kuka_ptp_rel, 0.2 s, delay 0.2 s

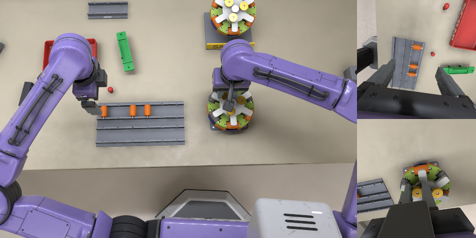R joints 118 13 71 86 -32 -97 93, 486 7 96, 0 0 -100, 5 -100 0, 25. L joints 145 72 55 107 -24 -129 -7, 438 365 175, 0 0 -100, 100 7 0, 94. Torso joints 580. Base. Camera 142 132 963, 29 1 -96, 5 -100 0

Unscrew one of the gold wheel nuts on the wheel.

R: PTP_REL {A1 -4.16, A2 0.55, A3 5.04, A4 0.29, A5 -2.30, A6 -4.27, A7 -20.03}
R: GRIP(20.0)
L: PTP_REL {A1 -0.04, A2 -0.02, A3 0.00, A4 -0.06, A5 -0.01, A6 0.02, A7 -0.05}
